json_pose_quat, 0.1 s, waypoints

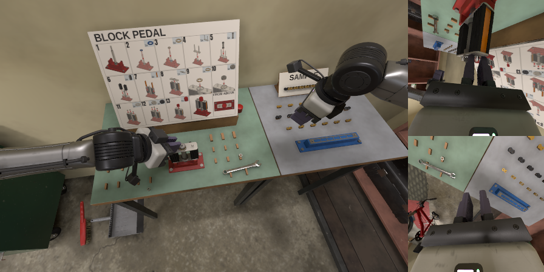R 480 -317 203, 13 12 -98, 66 -75 0, 17. L 471 46 144, 35 -61 -71, 86 50 0, 11. Base. Head -8 60. Camera 226 -10 605, 49 -7 -87, -14 -99 0
{"right": {"position": [0.480, -0.317, 0.203], "rotation": [0.032, -0.931, -0.354, -0.081], "gripper": 0.017}, "left": {"position": [0.471, 0.046, 0.144], "rotation": [0.331, 0.461, 0.801, -0.191], "gripper": 0.011}, "base": [0.000, 0.000, 0.000], "head": [-0.144, 1.049]}

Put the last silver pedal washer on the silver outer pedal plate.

{"right": {"position": [0.481, -0.317, 0.203], "rotation": [0.031, -0.931, -0.353, -0.082]}, "left": {"rotation": [0.332, 0.457, 0.803, -0.189], "gripper": 0.017}, "base": [0.000, 0.000, 0.001]}
